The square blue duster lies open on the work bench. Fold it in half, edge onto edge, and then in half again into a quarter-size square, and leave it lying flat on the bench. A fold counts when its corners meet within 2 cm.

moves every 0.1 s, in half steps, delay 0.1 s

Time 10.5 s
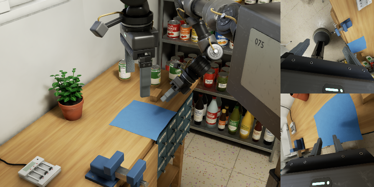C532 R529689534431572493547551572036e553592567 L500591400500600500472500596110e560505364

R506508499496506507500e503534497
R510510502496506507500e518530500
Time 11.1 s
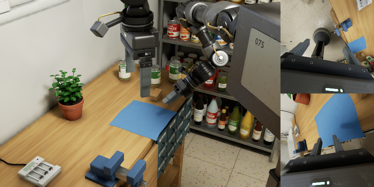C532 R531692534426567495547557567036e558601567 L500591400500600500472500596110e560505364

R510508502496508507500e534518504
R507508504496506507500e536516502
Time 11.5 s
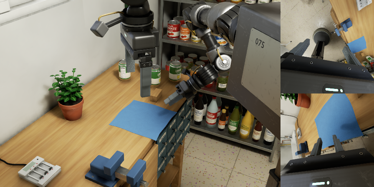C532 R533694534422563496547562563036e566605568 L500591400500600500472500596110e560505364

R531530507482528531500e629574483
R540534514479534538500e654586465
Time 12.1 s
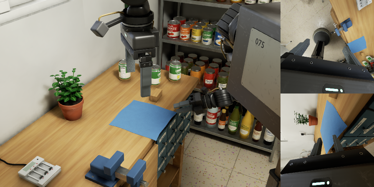C532 R545706539405526518530592527036e612633549 L500591401500600500472500596110e560505364

R537552527469550552500e602622313
R521548525473542545500e549608331
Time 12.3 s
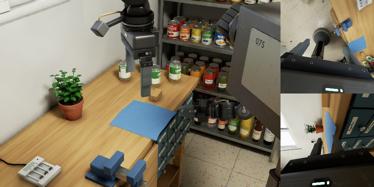C532 R549711542406511532516598512036e624645531 L501591400500600500472500596110e560505364

R501536521480532534500e510582371
R490524514485522521500e495552419
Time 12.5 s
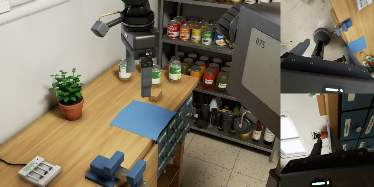C532 R550714544409502542504600504036e626653517 L501591400500600500472500596110e560505364

hold
R497504503497504503500
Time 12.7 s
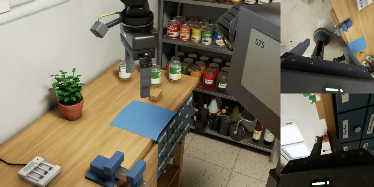C532 R549716545411500546500600500036e625656512 L500591400500600500472500596110e560505364

hold
hold
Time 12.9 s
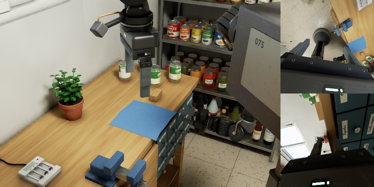C532 R549716545412500547500600500036e625657512 L500591401500600500472500596110e560505364

hold
hold
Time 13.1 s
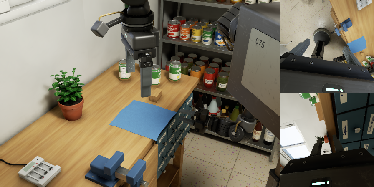C532 R549716545412499547500600500036e625657512 L500591400500600500472500596110e560505364

hold
R498498500
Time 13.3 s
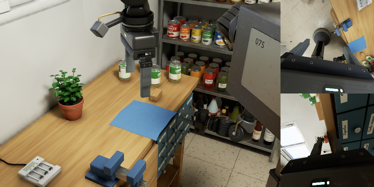C532 R549716545412500547500600500036e625657512 L500591400500600500472500596110e560505364

R498498500
hold
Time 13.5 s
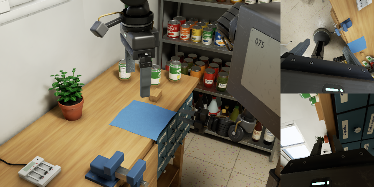C532 R549716545412500547500600500036e625656512 L500591400500600500472500596110e560505364

hold
R482500508500498498494e497500503
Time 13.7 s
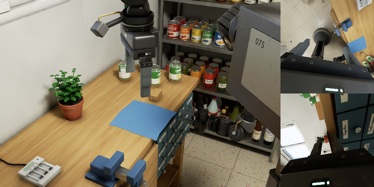C532 R549716545412500547500600500036e625656512 L500591400500600500472500596110e560505364

R465500516500498498486e494500507
R460500521e492502506
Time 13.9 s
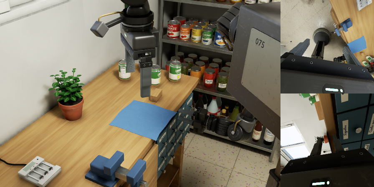C532 R546716547411500546500600501026e624656513 L500591400500600500472500596110e560505364

R467500517500500500490e494504501
R477500511e496504501
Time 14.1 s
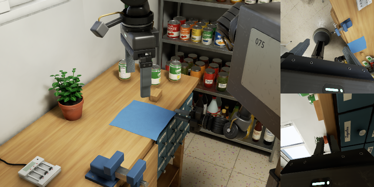C532 R542716548411500546500600501016e623657513 L500591400500600500472500596110e560505364

R488500505e498502501
R496500501e500500502
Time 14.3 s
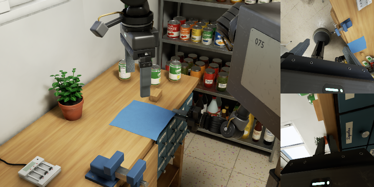C532 R541716549411500546500600501016e623657513 L500591400500600500472500596110e560506364

hold
hold
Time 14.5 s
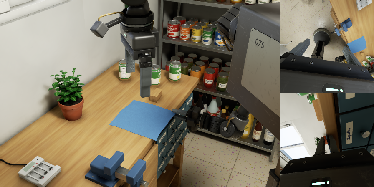C532 R540716549411500546500600501016e623657513 L500591400500600500472500596110e560505364

R500500500500500500484
hold
hold
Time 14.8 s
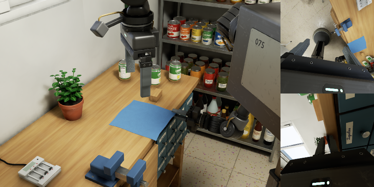C532 R540716549411500546500600501010e623657513 L500591400500600500472500596110e560505364

hold
hold
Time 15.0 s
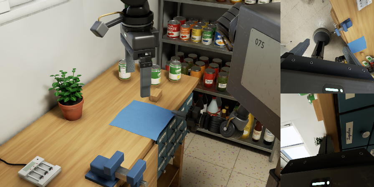C532 R541716549411500546500600501002e623657513 L500591400500600500472500596110e560506364

hold
hold
hold
R502500500
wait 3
R498486501514500493500
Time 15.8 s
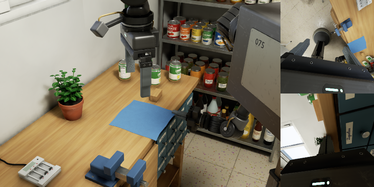C532 R541716549411500546500600501002e623657513 L500591400500600500472500596110e560506364

R494470501533502483500
R482450496559502469500
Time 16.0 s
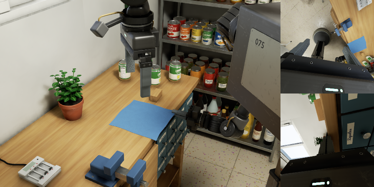C532 R540714549412500547506599510002e624655515 L500591400500600500472500596110e560506364

R472434489580500459500e514462546
R465432475589500453500e510464545
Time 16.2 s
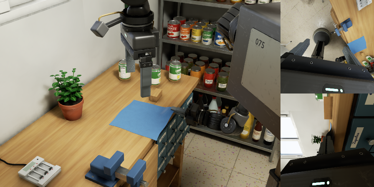C532 R538707549412500547518592534002e625652520 L500591400500600500472500596110e560505364

R459434464589498453500e510474527
R450442451587498453500e498488518
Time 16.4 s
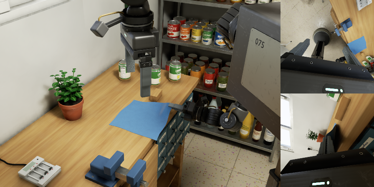C532 R534701545412500547532574559002e626649523 L500591401500600500472500596110e560506364

R446448444587500455500e494502501
R440462434582500458500e484520488
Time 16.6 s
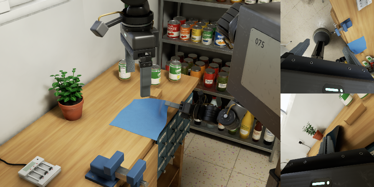C532 R529696540412500547541549577002e625649524 L500591400500600500472500596110e560505364

R439472428580500459500e476530480
R440482424577498461500
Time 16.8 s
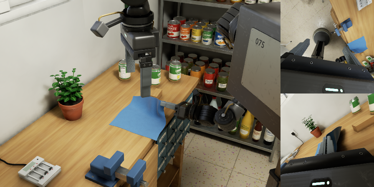C532 R523693533412500547546521586002e623652522 L500591400500600500472500596110e560505364

R444492425573498462500e467540465
R455500438559500469500e480538454
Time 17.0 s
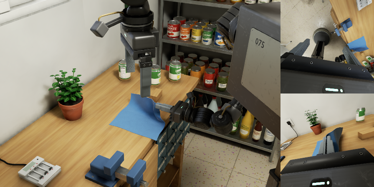C532 R517692526411500547546493588002e620656519 L500591400500600500472500596110e560505364

R469504456544500478500e487528460
R485502476526500488500
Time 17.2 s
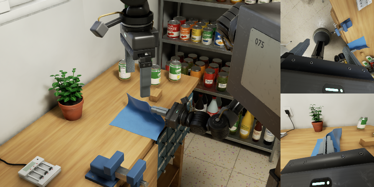C532 R514692521412500547546476586002e618659514 L500591400500600500472500596110e560505364

hold
hold
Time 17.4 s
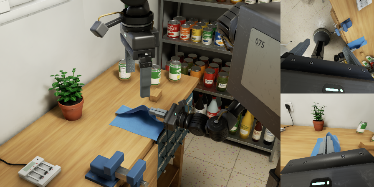C532 R513692520412499547545470584002e618660514 L500591400500600500472500596110e560505364

hold
hold
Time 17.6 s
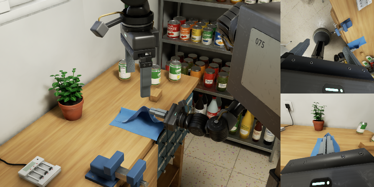C532 R513693520412500547545471584002e618660514 L500591401500600500472500596110e560505364

hold
hold
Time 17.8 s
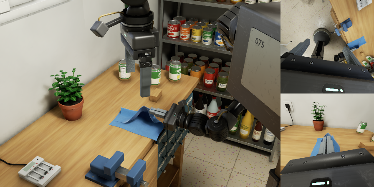C532 R513692520412500547545471584002e618660514 L500591400500600500472500596110e560505364

hold
hold
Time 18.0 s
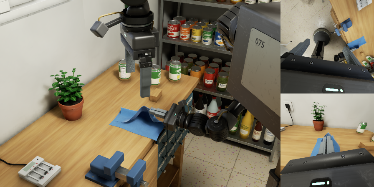C532 R513692520412500547545471584002e618660514 L500591400500600500472500596110e560505364

L500500500
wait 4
R497504485514498491500
R497510470529498482500
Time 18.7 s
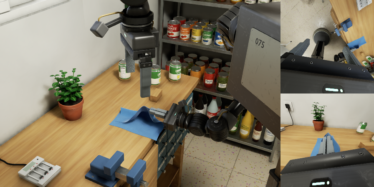C532 R513692520412500547545470584002e618660514 L500591400500600500472500596110e560505364

R495522453547500474500
R495532441559500469500
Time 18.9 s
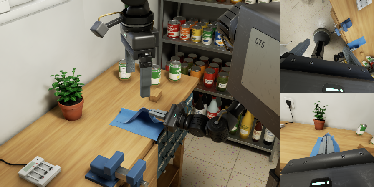C532 R512694516411500546541457580002e617661511 L500591401500600500472500596110e560505364

R498540438568500465500e491530436
R501544443571500461500e494526437
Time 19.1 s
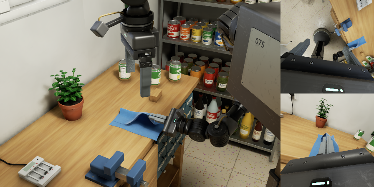C532 R512697510411500546536437569002e615664505 L500591400500600500472500596110e560505364

R507548452573500460500
R510548465573500462500e488516456
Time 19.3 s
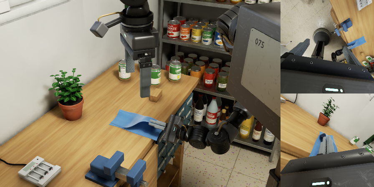C532 R512702505411501546527418551002e615667500 L500591400500600500472500596110e560506364

R511546480568500465500e493512459
R510540492559500469500e495508470
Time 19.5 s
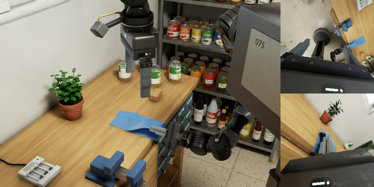C532 R513706502411500546515406530002e614668496 L500591400500600500472500596110e560505364

R509530498545500476500
R506520501533500483500
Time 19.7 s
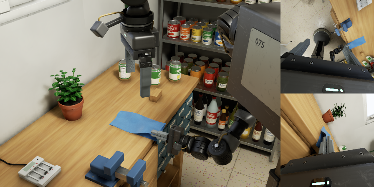C532 R514710501411500546506401511002e613668494 L500591400500600500472500596110e560505364

R503512503519500490500
hold
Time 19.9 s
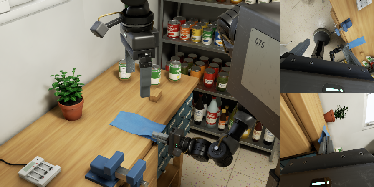C532 R515712502411500546501400501002e612669493 L500591400500600500472500596110e560505364

hold
hold
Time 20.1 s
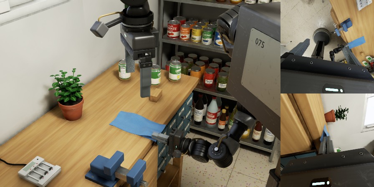C532 R515712502411500546500400500002e612669494 L500591400500600500472500596110e560505364

hold
R500498498500500500510
R500496498
R502494499
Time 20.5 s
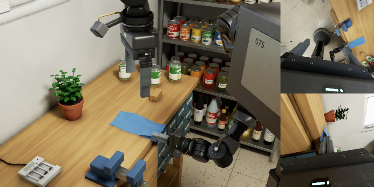C532 R515712502411500546500400500002e612669494 L500591400500600500472500596110e560505364

R507492497
R518494492500498500500e522492495
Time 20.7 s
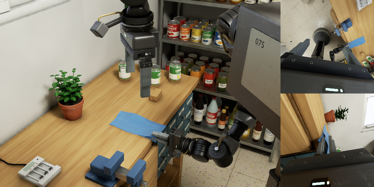C532 R515711502411500546500400500012e613668494 L500591400500600500472500596110e560505364

R529498489500494500504e535486492
R539500491498486500500e542478512
